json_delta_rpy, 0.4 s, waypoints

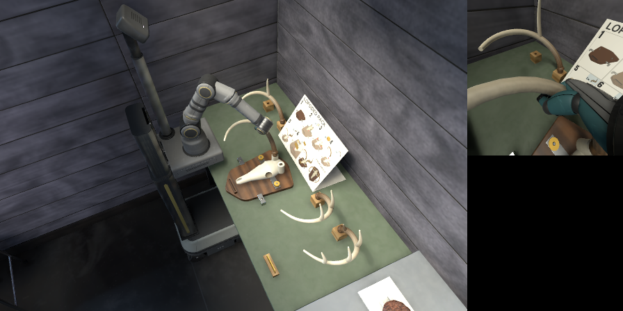R 372 -77 178, -45 39 -80, 87 39 -30, 0, tips 30 58 84, 16 34 58, 5 33 56. Base. Camera -58 -1133 1460, 16 59 -79, 92 -38 -9

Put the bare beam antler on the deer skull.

{"arm": {"position": {"x": 0.0, "y": -0.1, "z": -0.2}, "rotation": {"roll": 0.1, "pitch": 0.1, "yaw": -0.1}, "grip": 0.32, "thumb": {"thumb_x": -8.8, "thumb_y": -41.3, "thumb_z": 20.2}, "index": {"index_x": 3.5, "index_y": 37.3, "index_z": 46.0}, "middle": {"middle_x": -0.7, "middle_y": 40.6, "middle_z": 46.5}}, "base": {"forward": 0.2, "left": 0.2, "turn_left": 0.0}}
